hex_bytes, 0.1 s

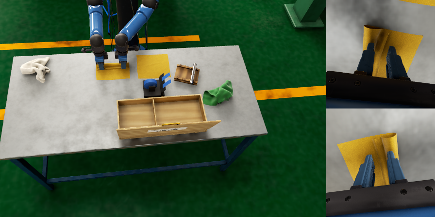R -278 1415 1063, 0 100 0, -11 0 99, 27. L -143 1415 1078, 0 100 0, 11 0 -99, 26. Base. Camera 2312, 7 88 48, 100 -8 0

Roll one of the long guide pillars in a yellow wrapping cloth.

8087EA7FE800800800B587FA8177FE800800800B7F800800800
